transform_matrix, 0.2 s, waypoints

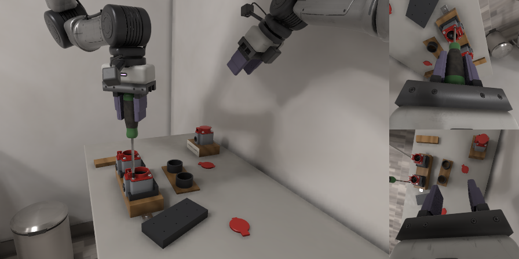R 293 -176 346, 29 60 -74, 91 -42 1, 50. L 86 19 243, 6 1 -100, -12 99 0, 29. Base. Camera -353 -271 372, 91 30 -30, 33 -94 4
right matrix: 0.312 0.906 0.286 0.293 0.676 -0.423 0.603 -0.176 0.667 0.005 -0.745 0.346; gripper: 0.050
left matrix: -0.991 -0.117 0.064 0.086 -0.116 0.993 0.010 0.019 -0.065 0.003 -0.998 0.243; gripper: 0.029
base: 0.000 0.000 0.000

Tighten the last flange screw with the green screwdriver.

right matrix: 0.312 0.906 0.286 0.294 0.676 -0.423 0.603 -0.176 0.668 0.006 -0.744 0.346
left matrix: -0.989 -0.132 0.068 0.087 -0.131 0.991 0.011 0.019 -0.069 0.002 -0.998 0.245; gripper: 0.000
